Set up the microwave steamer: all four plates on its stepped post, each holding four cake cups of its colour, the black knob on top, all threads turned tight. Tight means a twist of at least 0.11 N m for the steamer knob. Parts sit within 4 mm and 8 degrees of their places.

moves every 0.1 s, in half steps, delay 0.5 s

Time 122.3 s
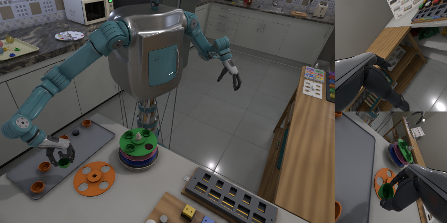C537 R414669380507598481591501540024t515519624i515573625m507544567e390614444 L596640507500600500430500572096t515512623i521394624m504394625e575627588

R611472529
R607472536
R607472543
R603474548
R603474551
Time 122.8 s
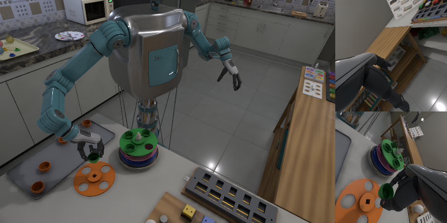C537 R444662383507598481591501540025t515519624i515573625m507545564e393618444 L596640507500600500430500572096t515512623i521394624m504394625e575627588

R603472551
R597484549
R590504545501500498500
R569524536
R539538519
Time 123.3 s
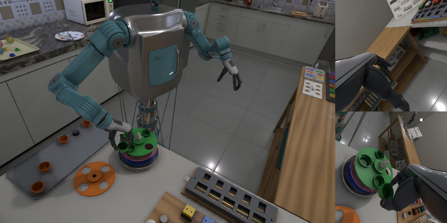C537 R471655394507598481592501540025t515519624i515573625m507545564e398620440 L596640507500600500430500572096t515512623i521394624m504394625e575627588

R515536507
hold
hold
Rt502512499m500501499
hold
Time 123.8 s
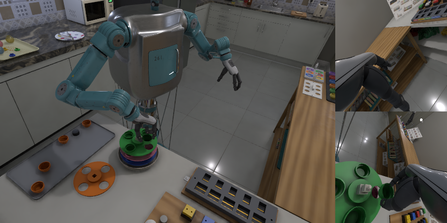C537 R493655405508598481592501540025t515519624i515573625m507545564e407624433 L596640507500600500430500572096t515512623i521394624m504394625e575627588

R500504500t502509499i501491499m500500499
R500514500t500503499i500497499m500499500
R500524500t499499500i500501500m500499501
R500528500t499498500i500501500
R500526500t499498500i500502500
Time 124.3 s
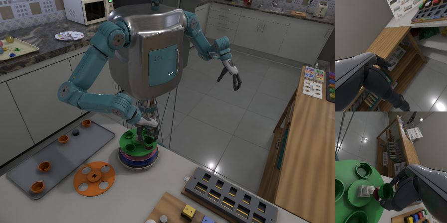C537 R494658405508598481592500540025t515519624i515573625m507545563e409626435 L596640507500600500430500572096t515512623i521394624m504394625e575627588

R499516502t500498500i500502500
Rt500495500i500506500m500500502
Rt500496500m500499505
Rm500499507
Rt500499500m500499507
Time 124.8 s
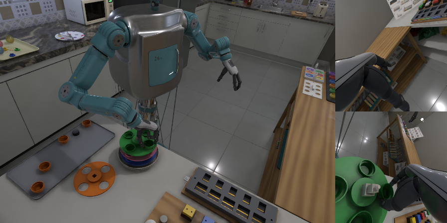C537 R494663405508598481592500540028t515517625i515575626m507544564e409627436 L596640507500600500430500572096t515512623i521394624m504394625e575627588

R501488498500502500500t500496500i500505500m500500505
R501464498502504501500t500495500i500506500m500500503e505496491
R499460479507512504500m500500502
R497478446515522504500
R487502425519528505500
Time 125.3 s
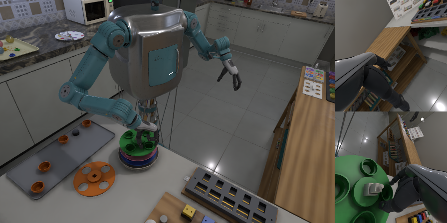C537 R494665405508598481592500540034t515513624i515580626m507543569e409627437 L596640507500600500430500572096t515512623i521394624m504394625e575627588

R468520419519528505500
R449526435519530502500
R440526459521532499500
R429528476521532499500
R417534476520532498500
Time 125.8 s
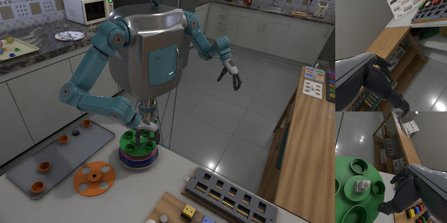C537 R493659399504599487595500530042t515508624i515586626m507543574e411626433 L596640507500600500430500572096t515512623i521394624m504394625e575627588

R408536474521532496500
R407536475523532498500e477502528
R405536477523532498500
R405538477523532498500
R407536475521532499500
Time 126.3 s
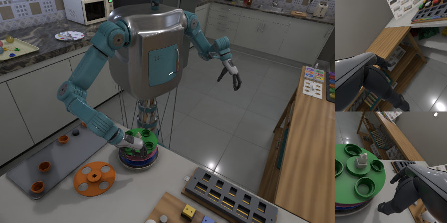C537 R479666387502600506600497502042t515508624i515586626m507543574e409625433 L596640507500600500430500572096t515512623i521394624m504394625e575627588

R411536476521530499500
R424530479518526500500
R443522484513520500500
R465514492507512501500
R485506496
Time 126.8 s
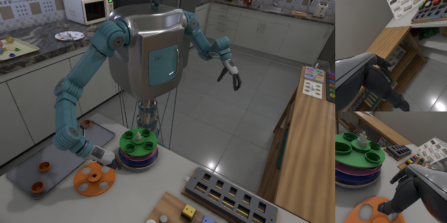C537 R454675381511596524596496473042t515508624i515586626m507543574e403624439 L596640507500600500430500572096t515512623i521394624m504394625e575627588

hold
R500500500
hold
R500502500
R500510500
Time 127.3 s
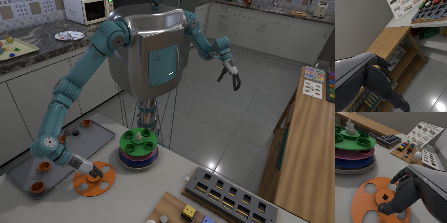C537 R439681377517593534590500455042t515508624i515586626m507543574e402623438 L596640507500600500430500572096t515512623i521394624m504394625e575627588

R500520500
R500526500
R500526500t500503500i500498500
R502524501t500509500i500492500
R499522502t500501500i500499500
R500514500t501509499i501491499m500500499
